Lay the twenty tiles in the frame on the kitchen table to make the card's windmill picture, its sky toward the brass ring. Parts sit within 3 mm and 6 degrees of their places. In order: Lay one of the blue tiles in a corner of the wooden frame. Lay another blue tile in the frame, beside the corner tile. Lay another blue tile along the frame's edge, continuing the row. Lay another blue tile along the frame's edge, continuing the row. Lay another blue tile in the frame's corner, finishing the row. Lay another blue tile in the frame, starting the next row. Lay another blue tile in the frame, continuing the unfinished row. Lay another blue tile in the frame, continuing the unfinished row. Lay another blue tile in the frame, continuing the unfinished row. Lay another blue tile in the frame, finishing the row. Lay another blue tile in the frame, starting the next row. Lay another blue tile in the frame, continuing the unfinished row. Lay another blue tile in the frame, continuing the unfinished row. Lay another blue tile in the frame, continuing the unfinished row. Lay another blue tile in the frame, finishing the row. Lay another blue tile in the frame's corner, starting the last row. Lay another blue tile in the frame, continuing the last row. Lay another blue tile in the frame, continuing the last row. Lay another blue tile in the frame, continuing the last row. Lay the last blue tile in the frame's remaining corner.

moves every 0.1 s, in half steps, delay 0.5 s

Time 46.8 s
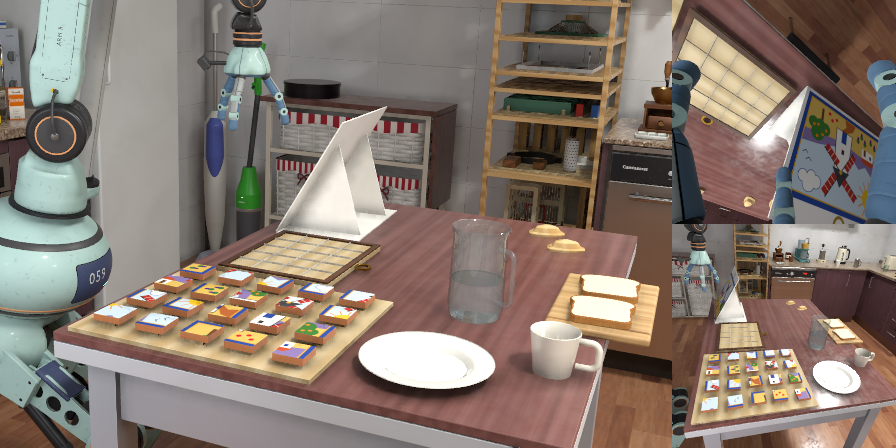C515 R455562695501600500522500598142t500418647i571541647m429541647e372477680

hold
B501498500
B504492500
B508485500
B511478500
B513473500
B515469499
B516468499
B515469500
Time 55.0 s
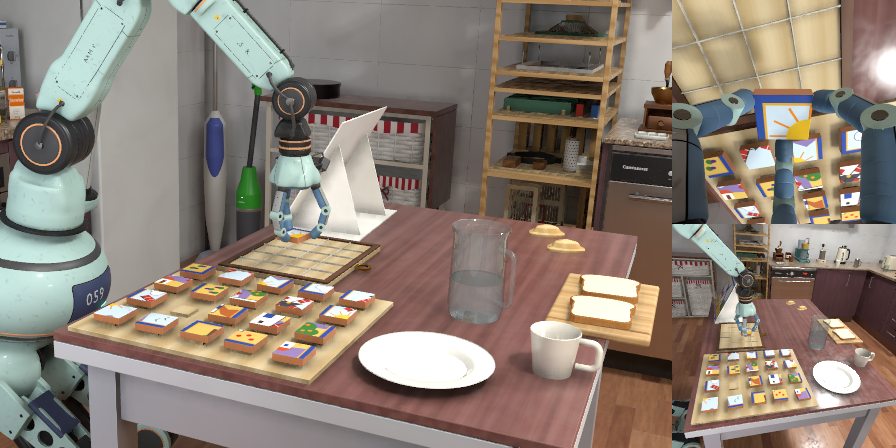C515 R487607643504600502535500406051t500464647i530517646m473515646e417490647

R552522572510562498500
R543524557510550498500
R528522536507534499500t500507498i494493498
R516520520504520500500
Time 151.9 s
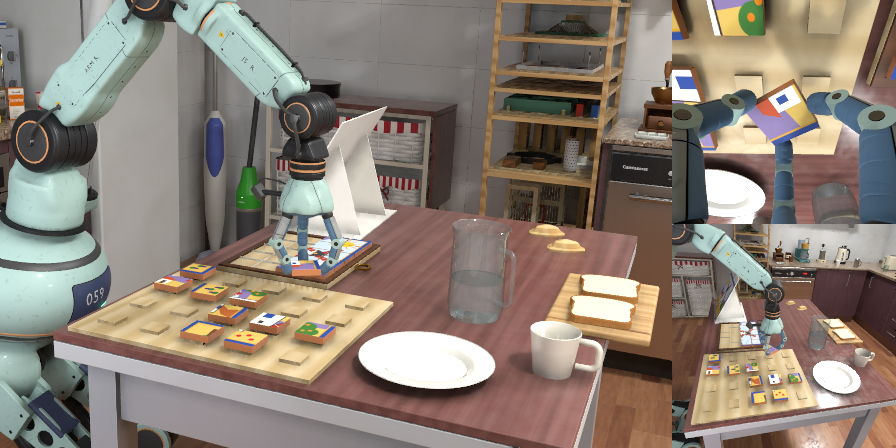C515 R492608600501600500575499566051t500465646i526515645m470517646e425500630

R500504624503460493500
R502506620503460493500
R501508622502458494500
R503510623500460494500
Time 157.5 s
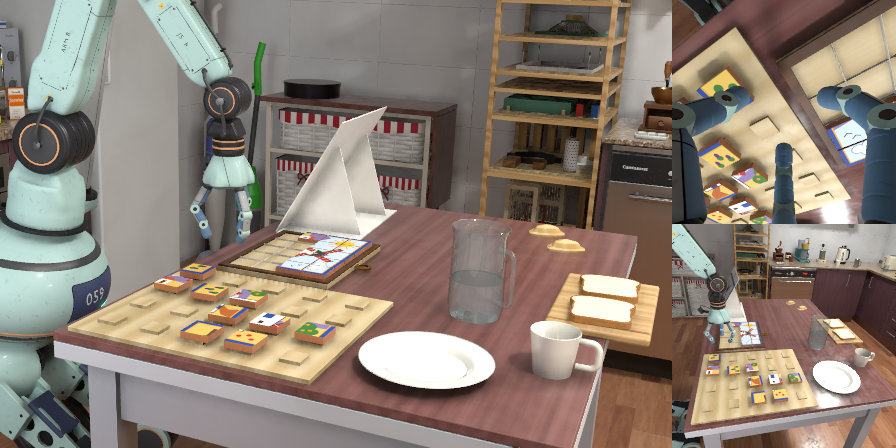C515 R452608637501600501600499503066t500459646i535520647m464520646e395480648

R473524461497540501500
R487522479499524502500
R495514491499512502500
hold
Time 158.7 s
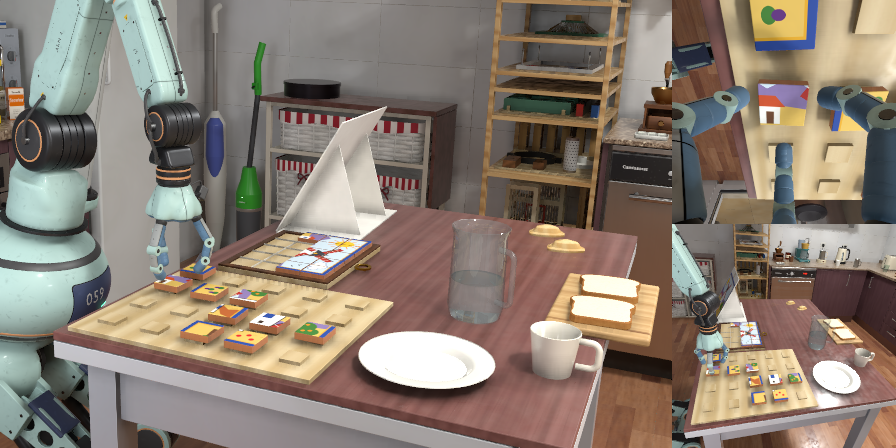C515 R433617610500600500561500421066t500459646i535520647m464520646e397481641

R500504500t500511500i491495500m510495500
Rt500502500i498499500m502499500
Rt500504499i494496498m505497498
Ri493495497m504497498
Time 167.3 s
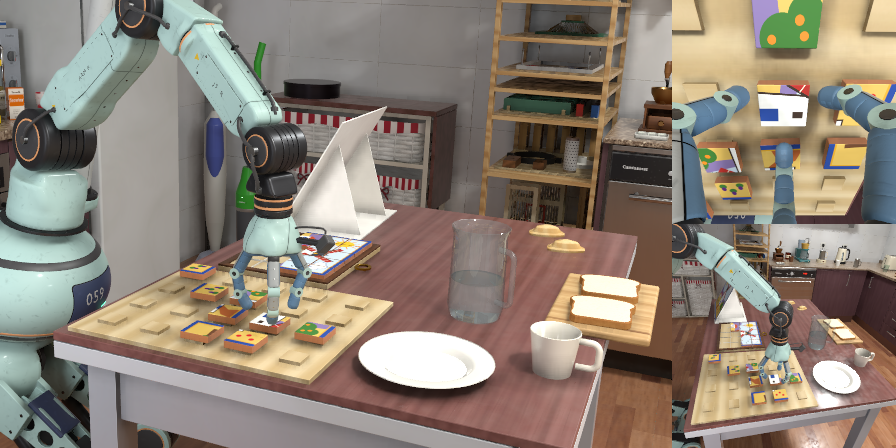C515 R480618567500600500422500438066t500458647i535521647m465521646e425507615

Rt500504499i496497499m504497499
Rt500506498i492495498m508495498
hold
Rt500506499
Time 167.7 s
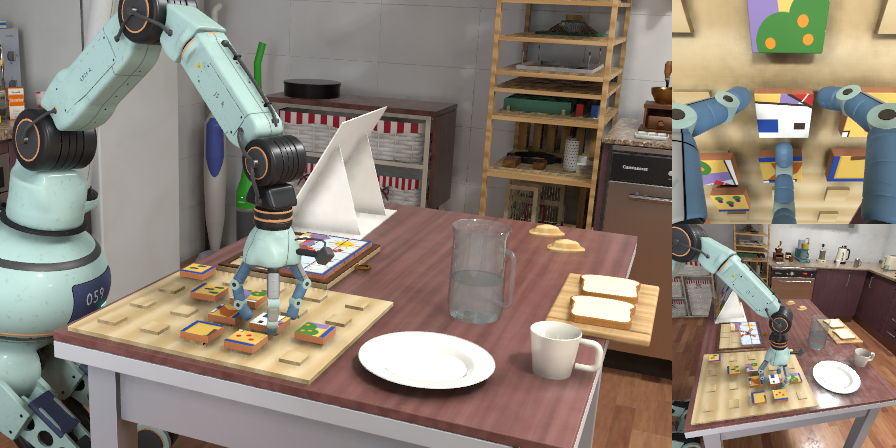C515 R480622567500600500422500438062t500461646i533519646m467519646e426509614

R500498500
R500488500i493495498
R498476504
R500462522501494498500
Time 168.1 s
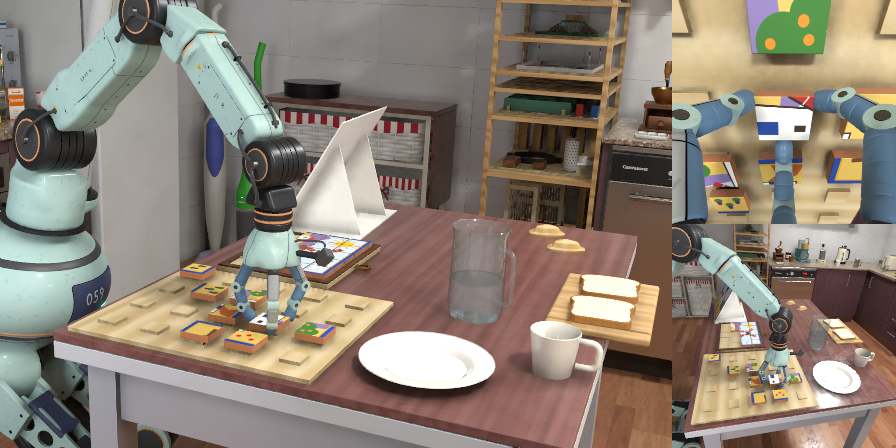C515 R480622567500600500422500438053t500465646i530518646m472516645e427509614

R503454545501488498500
R503456580500476500500
R502466607499464502500
R503474623500452500500i494494498
R501480626502444501500
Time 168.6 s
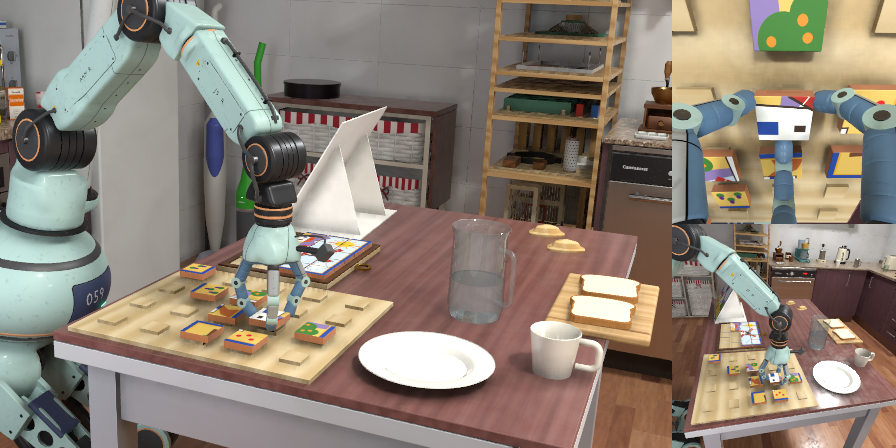C515 R480620568500600500422500438052t500465646i530518646m472516645e426508614

R502488629503440499500
R503492627502440496500
R503496627500440494500
R501500631501438492500
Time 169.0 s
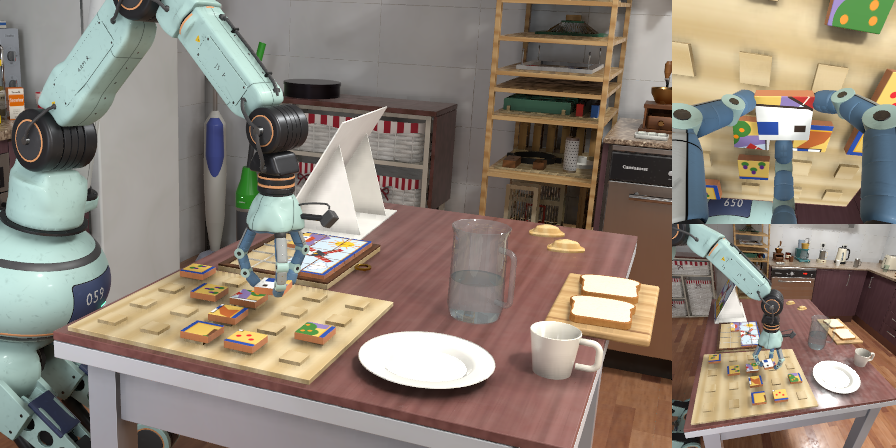C515 R480611584500600499434500425052t500465646i530518646m472516645e421499625

R501504631501438492500
R502506629499440491500
R502512629498440488500
R501516622498442488500
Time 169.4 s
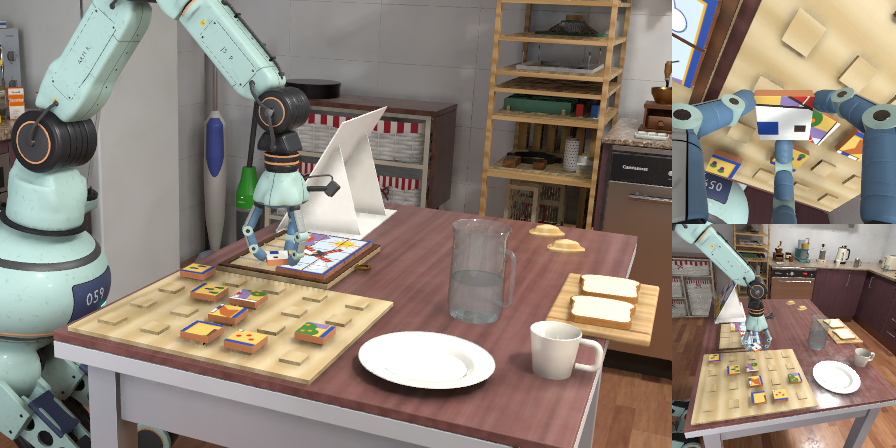C515 R481608612502600499472500404052t500465646i530518646m472516645e416491637

R501522607498450490500
R501526590498458490500
R501526559499470493500
R501524533500482496500
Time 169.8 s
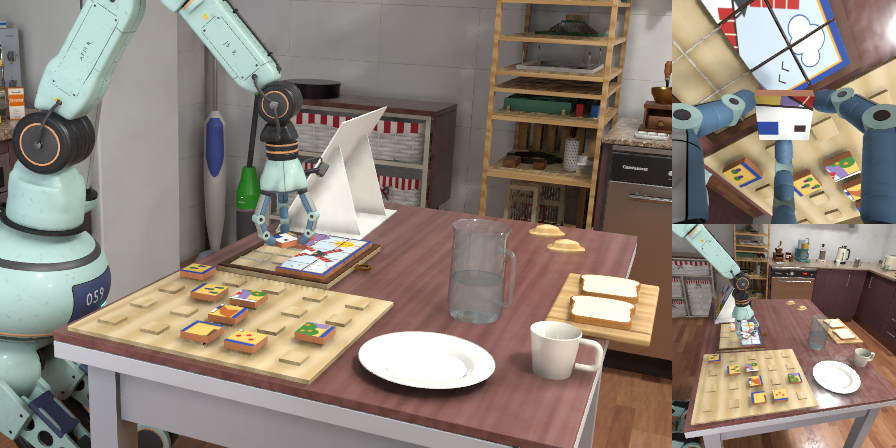C515 R481608641508600500519499402052t500465646i530518646m472516645e412487647

R501516513501492498500
Ri494493498
hold
hold
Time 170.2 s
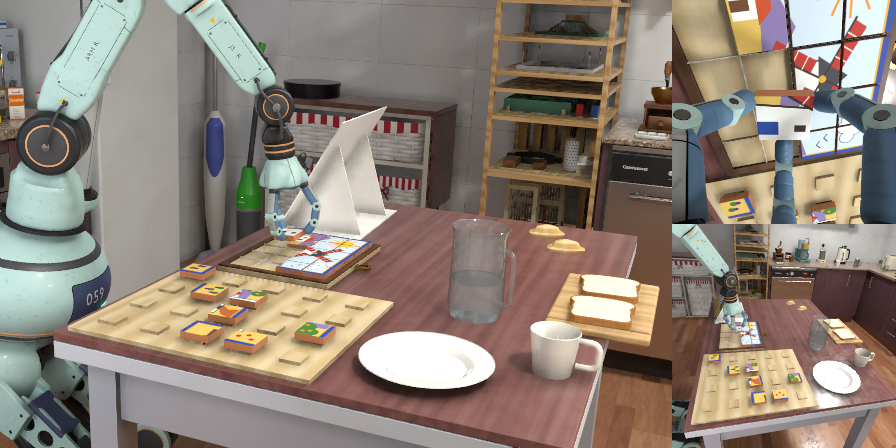C515 R481613664516599502554493416052t500465646i530518646m472516645e413488653

R499508502
R499516502497500501500
R499518502
R502516501
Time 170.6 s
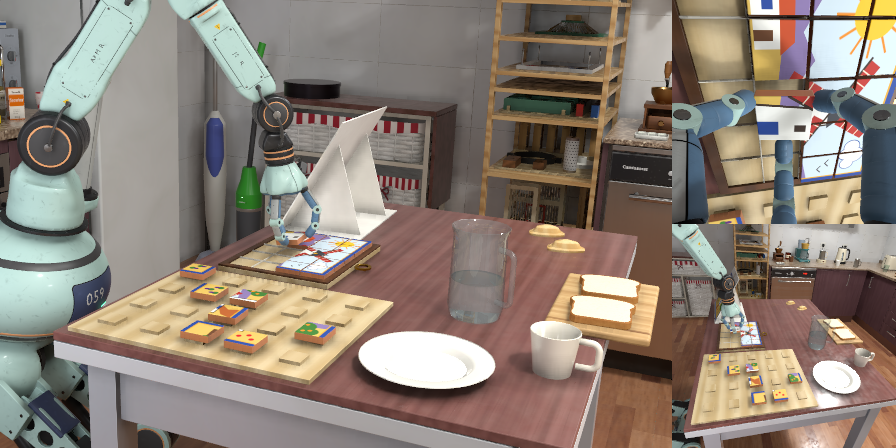C515 R481616669518598503561491421052t500465646i530518646m472516645e415489655

R500512500
R500508500
R498506499
R498504499t500504499i495496499m503498499
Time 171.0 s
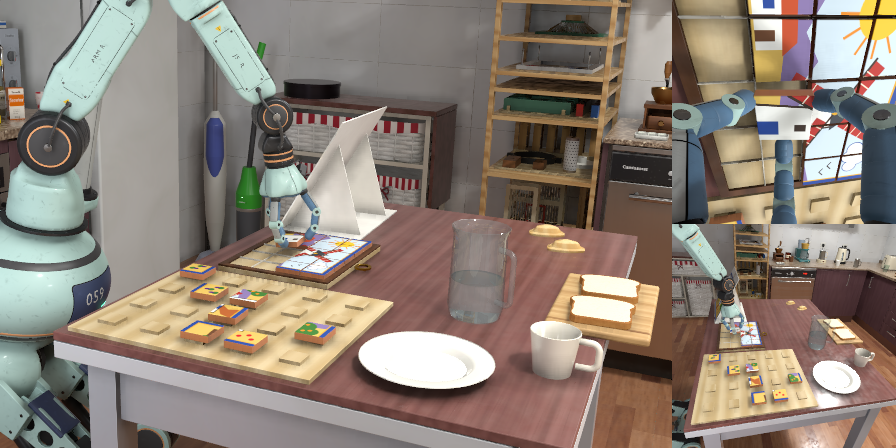C515 R481618669517598502561491421052t500465646i531517646m473516645e416490655

R499502497500502500500t500501500i498498500m501499500
R501500498500504500500t500499500i501500500m499501500
R501500498t500497500i503501500m497502500
R501500498500502500500t500496500i504502500m496503500
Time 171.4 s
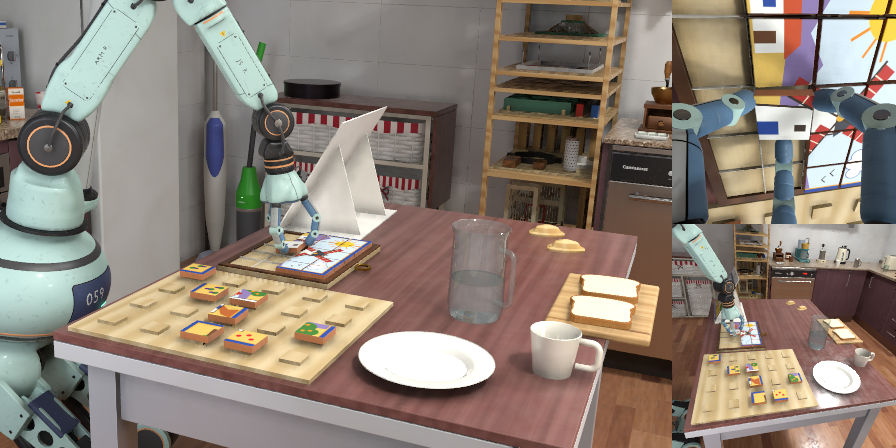C515 R481621669517599502561491421052t500465646i531517646m473516645e418491655

hold
Rm496502501
Rt500499500i501501500m496502501
Rt500499500
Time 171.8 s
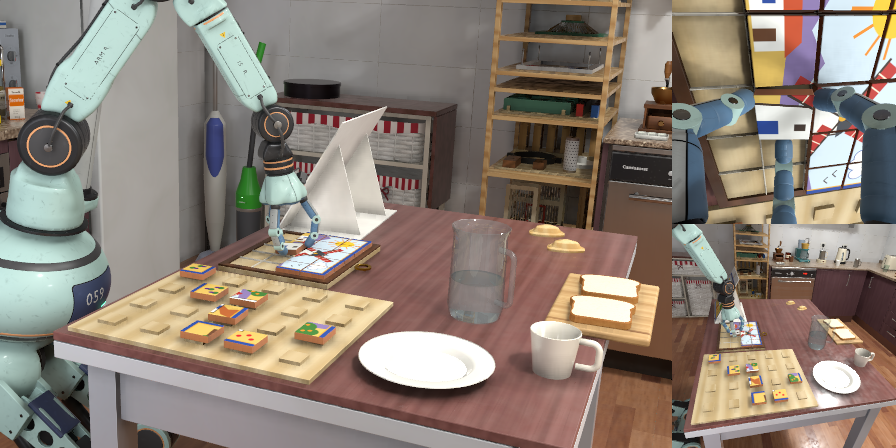C515 R481621669517599501560491420054t500464647i531518646m472516645e419491655

R500498500
R500488500
R499476497500502500500
R498464484500506500500
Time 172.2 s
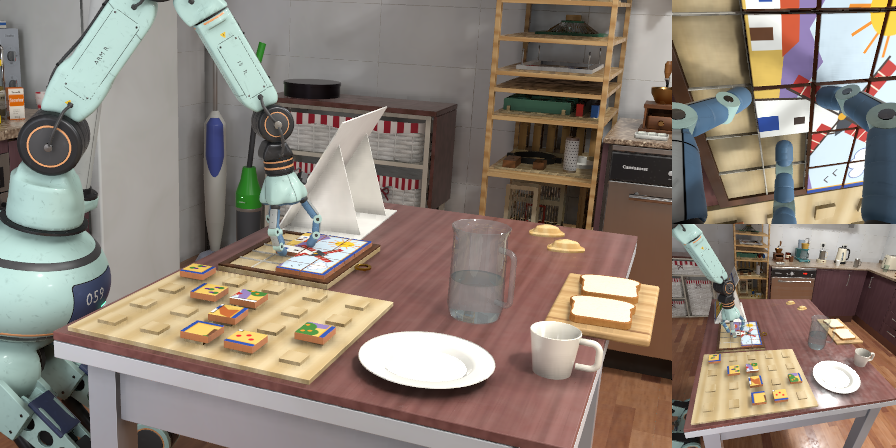C515 R481621669517599501559491420062t500460646i535519646m468519646e419491655

R495456465501510503500
R490458435503520508500
R484466409504530510500
R482478395504538510500
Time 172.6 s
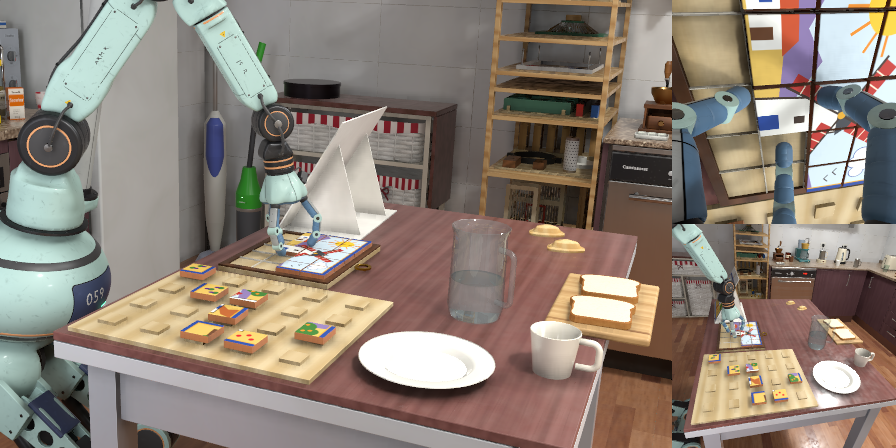C515 R481620669517599501559491420065t500459646i535520646m465520646e418491655

R481486390502542512500
R481492386501544513500
R483496386501544513500
R481502386500544511500
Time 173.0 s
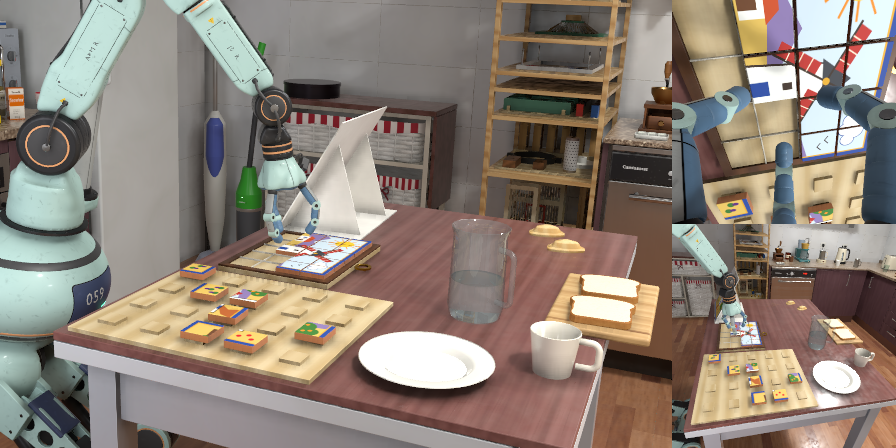C515 R480611660515599501552493415065t500459646i535520646m465520646e411487652

R481508386499544508500
R480514387498544506500
R480520394498544504500
R484526409497540501500
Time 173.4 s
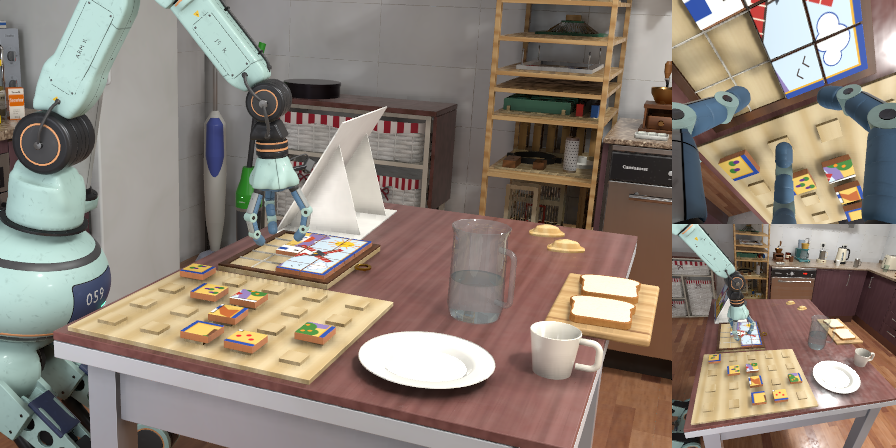C515 R476608636507600501524499403065t500459646i535520646m465520646e409486646

R488528430497534501500
R492528458497524501500
R496524479497514501500
R499514493498506499500
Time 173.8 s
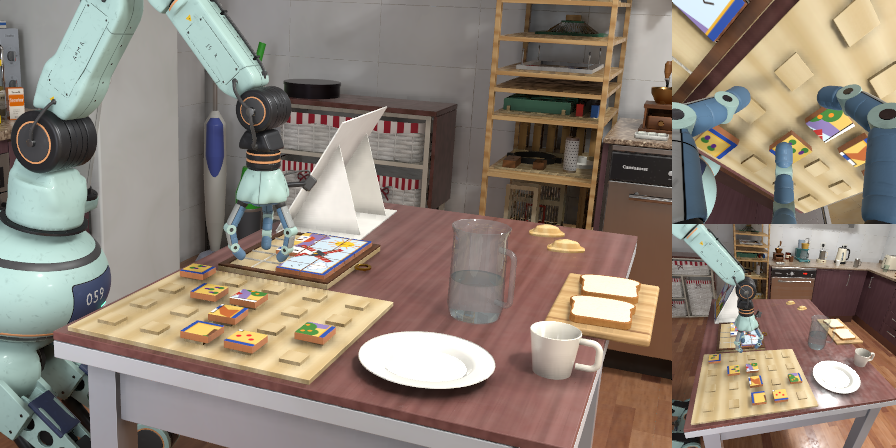C515 R471609611501600501490501400065t500459646i535520646m465520646e412489638

hold
hold
hold
R500510500500498500500
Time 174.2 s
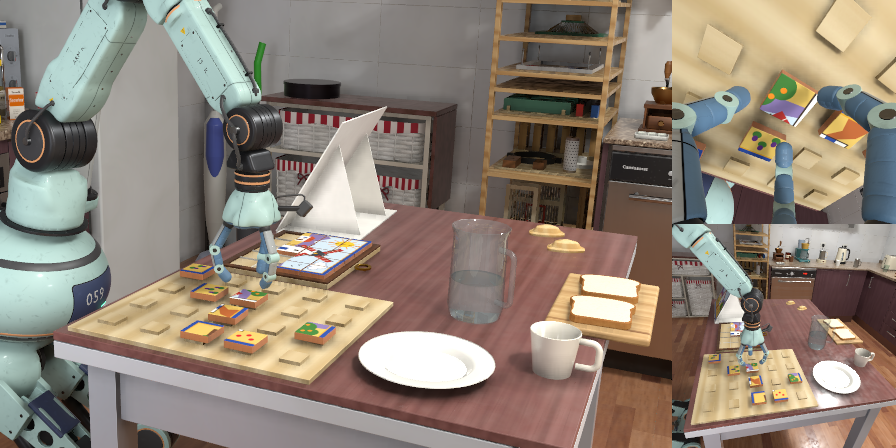C515 R469615595500600501465501406065t500459646i535520646m465520646e416493630

R497518501
R497522501500498500500
R500522500
R500518500t500504499i495498499m505497499
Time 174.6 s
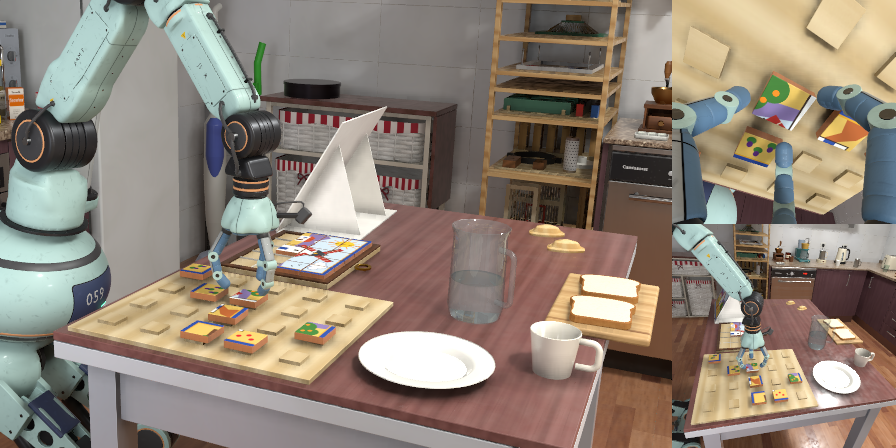C515 R468616594500600500463500407065t500459646i535520646m465520646e416493629

R500510500t500505500i496498500m504498500
R500504500t500506500i496498500
Rt500503500i496498500m504498500
Rt500504499i493496498m507496498
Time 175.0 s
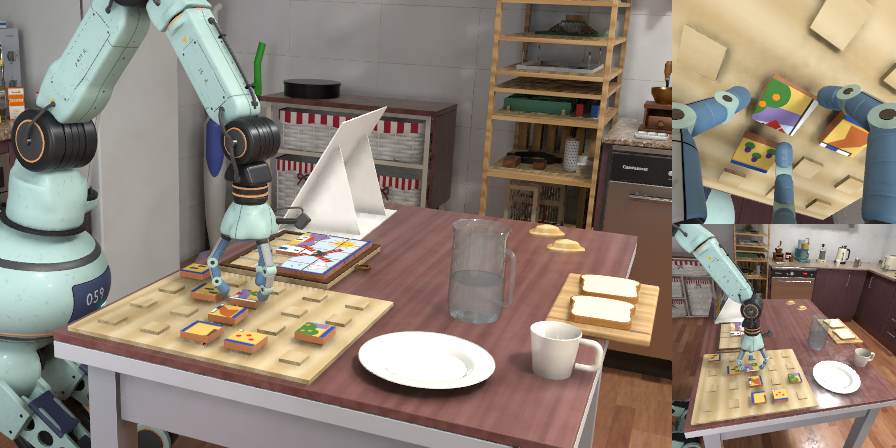C515 R468620594500600500464500407065t500459646i535520646m465520646e418495628

hold
Rt500505499i492496498m508496498
hold
hold
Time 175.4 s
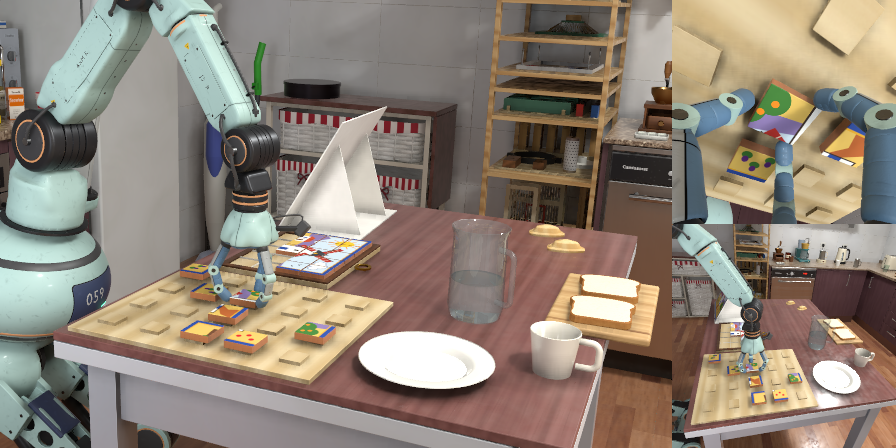C515 R468622594500600500464500407057t500464646i532518646m468518646e419496628

R500498500m508497498
R500488500
R500478500
R500472504500494500500
R502470510500486500500
R504468521500472500500
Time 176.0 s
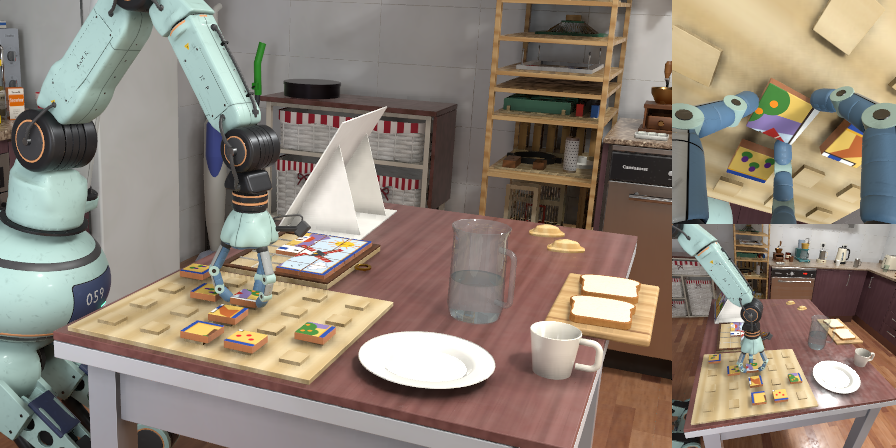C515 R468622594500600500464500407052t500467646i531516646m470516646e419496628

R505468535501458503500
R506472548501444503500
R508476558500430500500
R509482562501418498500
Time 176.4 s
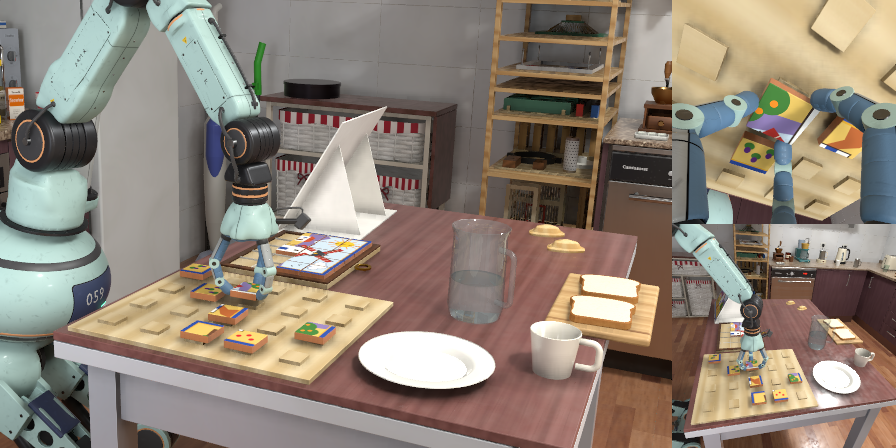C515 R468618595500600500466500406052t500467646i531516646m470516646e417494629

R510486565503414499500
R509490567501412498500
R509492567501412498500
R508494568501408498500
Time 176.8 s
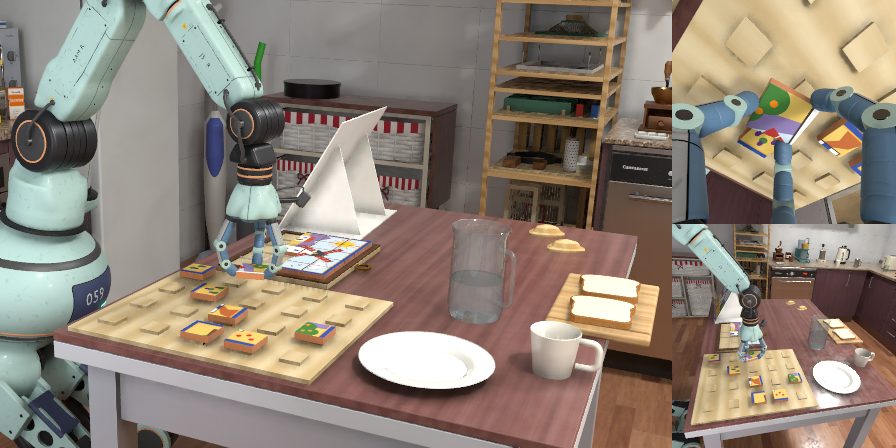C515 R469612602499600500496500400052t500467646i531516646m470516646e414491634

R508498568500408496500
R509500567499410493500i491498498
R509502567499410491500
R509506567499412491500
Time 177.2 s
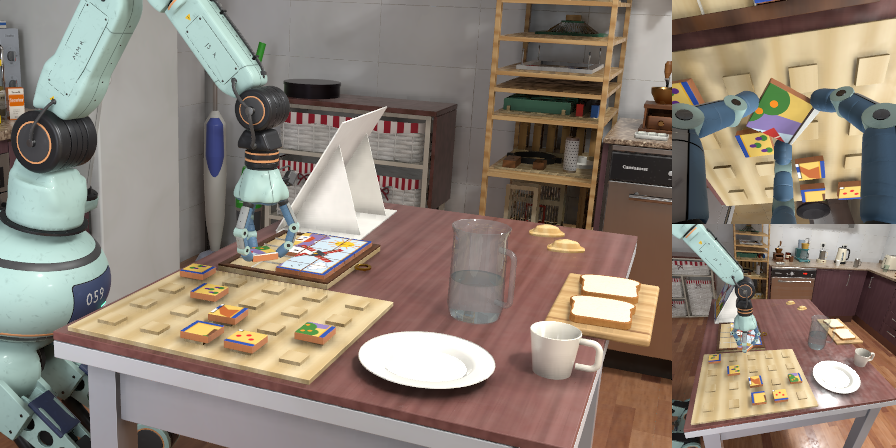C515 R471608616501600500557499418052t500467646i531516646m470516646e410487640

R509508567497412492500
R509512562493410491500m509498498
R506514557493410491500
R506516548492418492500
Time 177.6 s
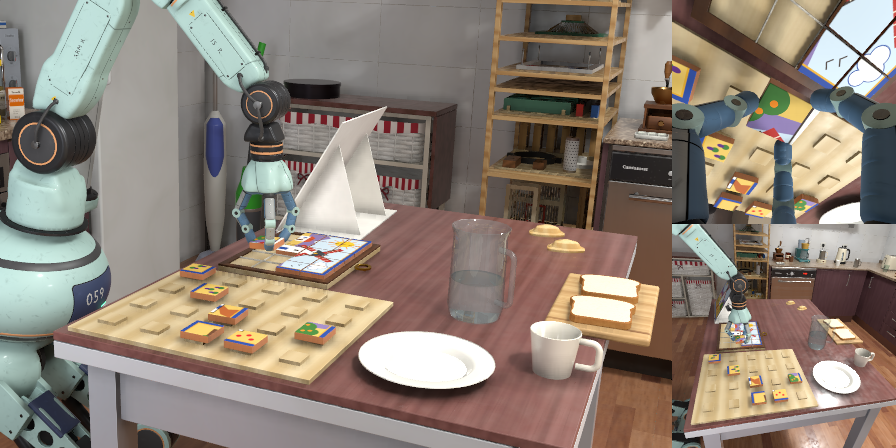C515 R473608632504600500597496475052t500467646i530517646m470516646e408486645

R505518539492424492500t500503499
R503518529493438491500
R500518520494452493500
R500516511497468497500
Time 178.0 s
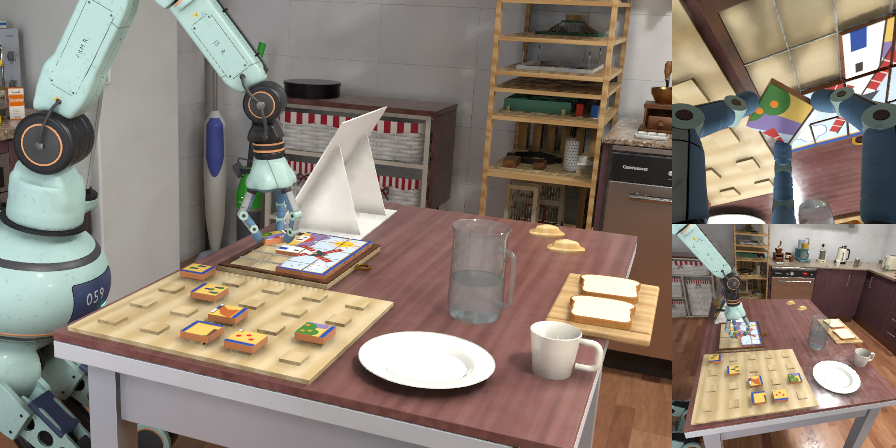C515 R475610646510599501590490542052t500467646i530517646m470516646e408485648

R502512505499480497500
hold
hold
R498500499500500500500
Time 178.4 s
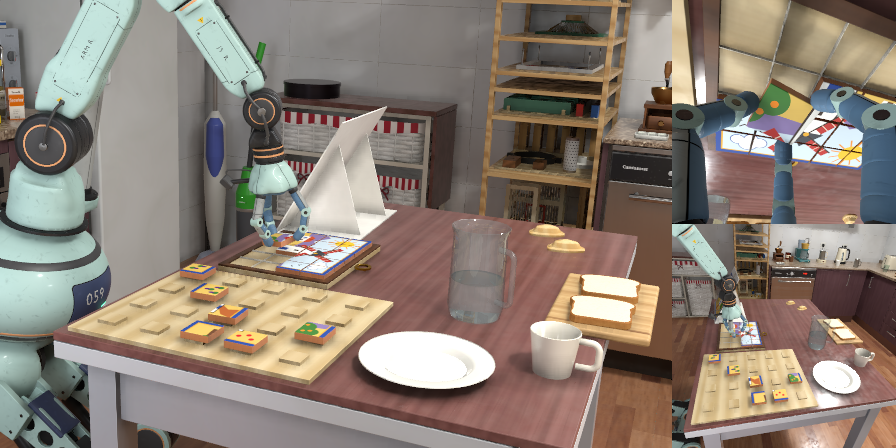C515 R476613655516599502552490585052t500468646i530517646m470517646e410486650

hold
R500500500498500499500
R499506502496500498500
R498514504496500498500
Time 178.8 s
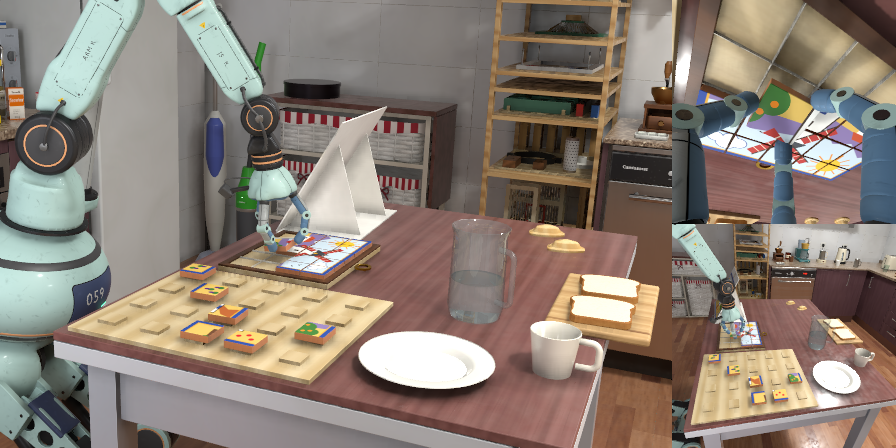C515 R477616657517598503537491592052t500468646i530517646m470517646e411487651

R497518501
R498518499
R500512500
R500508500m509498498
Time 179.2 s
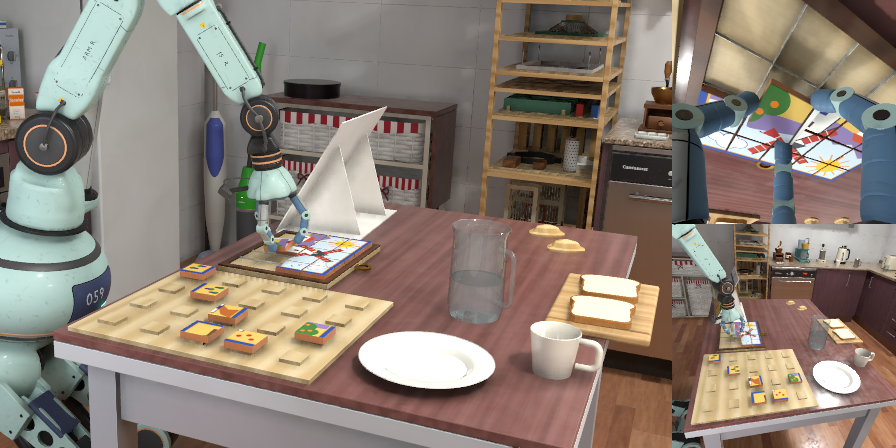C515 R477616657518598502537491593052t500468646i530517646m470517646e411487651

R498506499
R498504499t500502500i494498499m507498499
R498502499500502500500t500501500i498499500m502499500
R500502500500504500500t500499500i501501500m499500500
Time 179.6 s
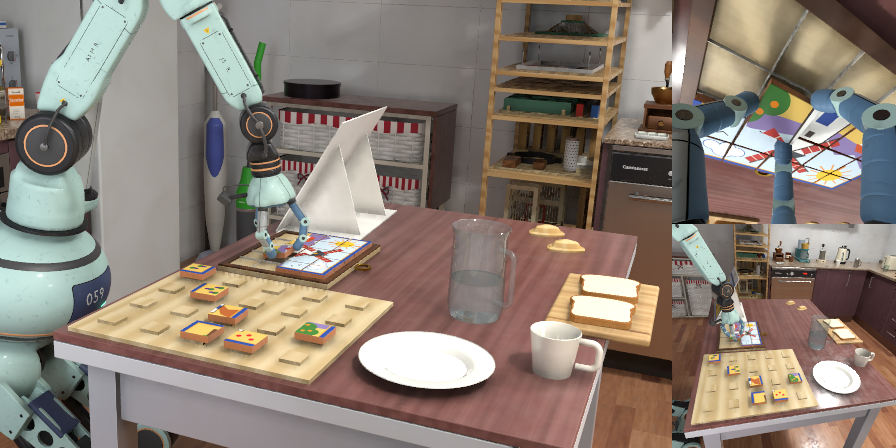C515 R476620657518598501537492593052t500468646i530517646m470517646e414488651

Rt500496500i503502500m498501500
R501500498500502500500t500494500i504502500m496502500
Ri503502500
Rt500496500
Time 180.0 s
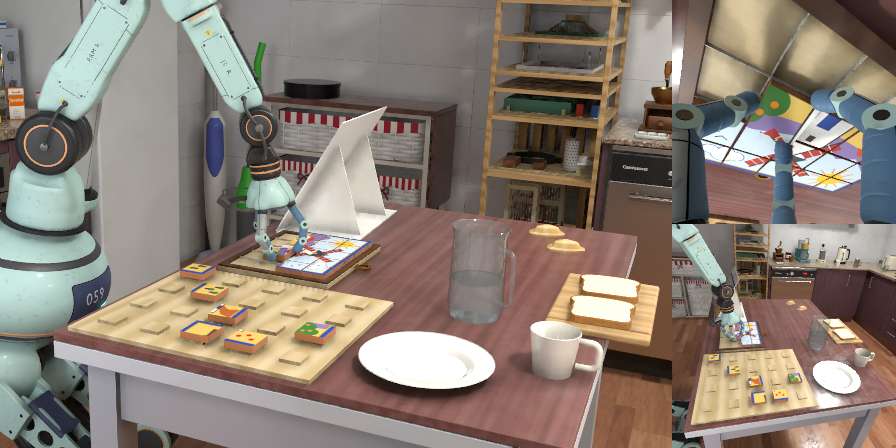C515 R476621657518598501537492593052t500468646i530517646m469517646e415489651

Rm499501500
Rt500498501
R500498500
R500488500i501501500
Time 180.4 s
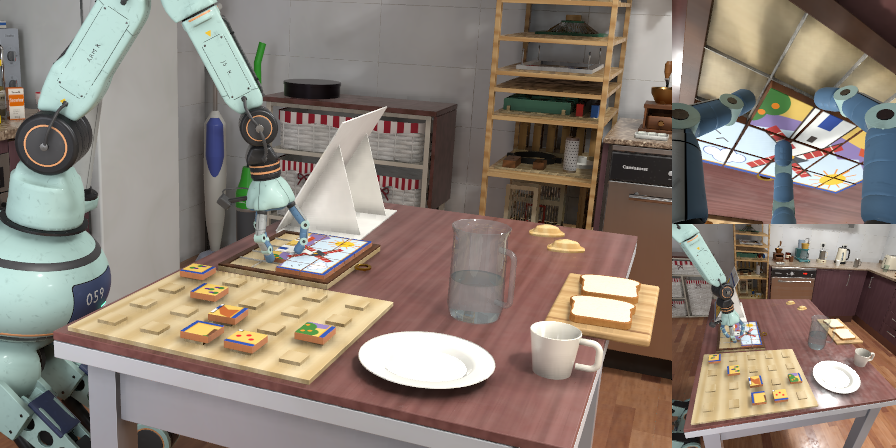C515 R476621657518598501539492592060t500463646i534519646m466519647e415489651

R501476498500502500500
R504464480
R510456456499504502500
R517460423502508505500
R526468396503512508500
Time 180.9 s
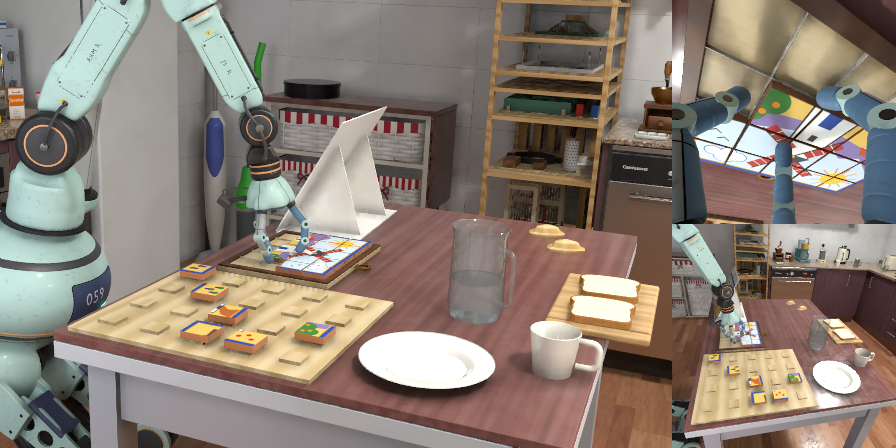C515 R476621657518598501539492592065t500459647i535520646m465520647e415489651

R527480383502516512500
R528486377500518511500
R529490375500518511500
R529494375500518511500
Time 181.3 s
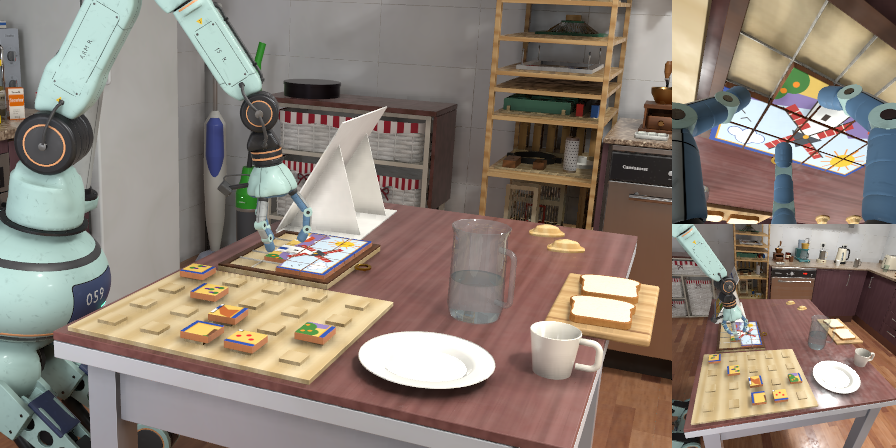C515 R478613650517598500541493591065t500459647i535520646m465520647e410486650

R531500376500520511500
R529502375498520510500
R528506377497518507500
R529508375498520506500
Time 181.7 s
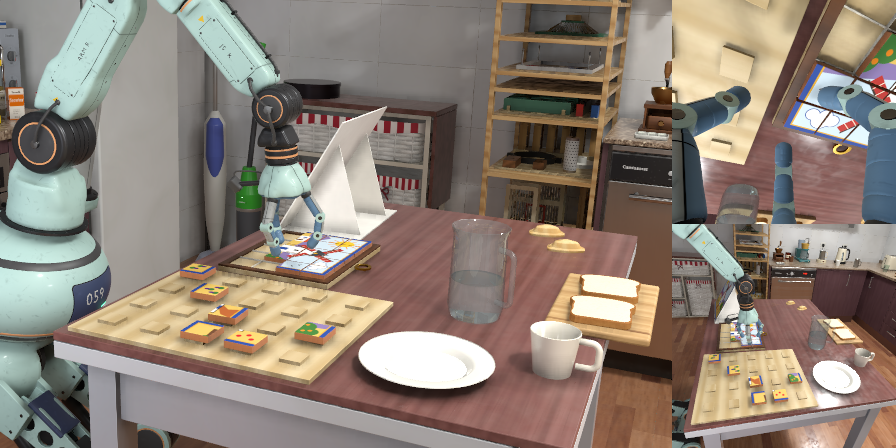C515 R484608624510600501552494585065t500459647i535520646m465520647e413488643

R528514377499520502500
R526518381498518499500
R523524395498516499500
R520528417498514499500
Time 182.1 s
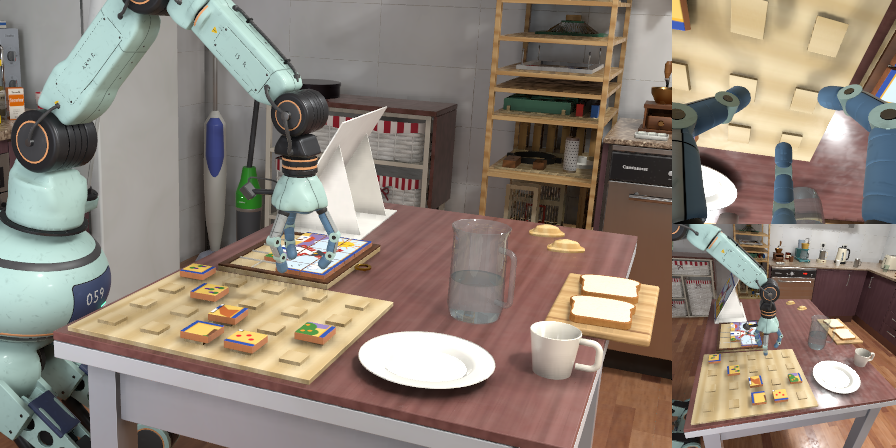C515 R490608596502600501565498576065t500459647i535520646m465520647e422497631

R514526447498510499500
R507524473
R502514490498502499500
R501504498
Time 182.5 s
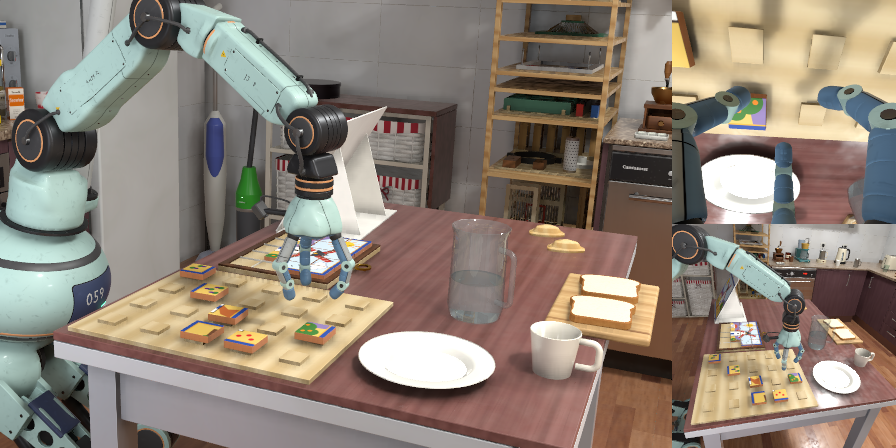C515 R496611570500600501575500566065t500459647i535520646m465520647e430511617

hold
hold
hold
R499510502
